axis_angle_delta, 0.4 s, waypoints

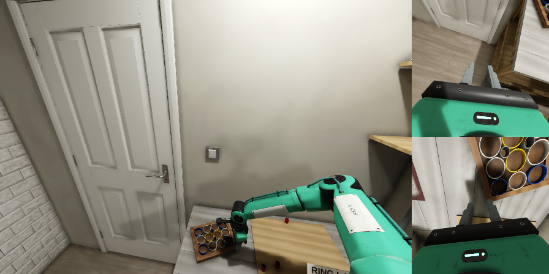R 526 -380 853, 0 0 -100, 96 -29 0, 34. L 434 189 863, 63 -27 -73, -40 -91 -1, 30. Base. Camera 140 -39 1604, 85 -38 -35, -41 -91 0

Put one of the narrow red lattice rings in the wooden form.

right position: -10.7 -7.6 -1.9; rotation: 0.02 0.03 -1.00 7.5; gripper: 3.7
left position: 0.0 0.0 0.0; rotation: 0.72 -0.63 0.28 0.1
base: 0.0 0.0 0.0
